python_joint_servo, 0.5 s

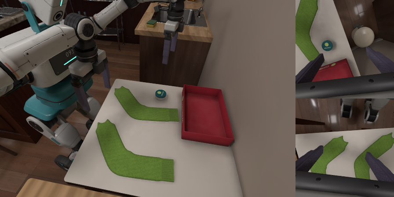R joints 123 35 -90 110 -58 98 -103, 354 -116 171, 0 0 -100, 0 100 0, 128. L joints 131 29 -119 64 -56 99 -151, 534 245 211, 0 0 -100, 0 100 0, 128. Torso joints 210. Base. Camera 683 -458 595, -24 67 -70, 93 37 4
right.servo_j([2.149, 0.606, -1.579, 1.921, -1.011, 1.703, -1.790])
right.gripper.move(0.128)
left.servo_j([2.280, 0.500, -2.079, 1.120, -0.972, 1.733, -2.630])
left.gripper.move(0.128)
torso.move(0.210)
base.move(0.000, 0.000, 0.000)

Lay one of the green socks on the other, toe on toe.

right.servo_j([2.149, 0.605, -1.579, 1.921, -1.011, 1.703, -1.789])
left.servo_j([2.280, 0.501, -2.079, 1.121, -0.972, 1.733, -2.631])
base.move(0.016, 0.000, -0.019)
